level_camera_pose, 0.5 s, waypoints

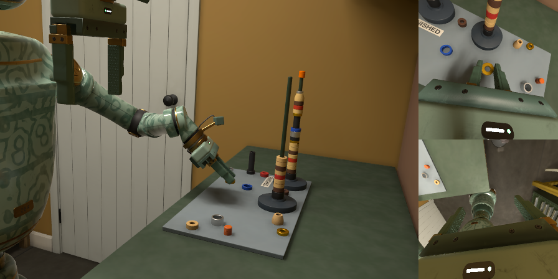R -159 68 534, 0 100 0, -28 0 -96, 110. L 75 341 987, 73 68 -9, -11 0 -99, 25. Base. Camera 428, 1 24 97, 100 -6 0
R460517383500600500472500404110 L519585497573568491489500401025 B500500500

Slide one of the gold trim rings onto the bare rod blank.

L534536497573568491489500401015
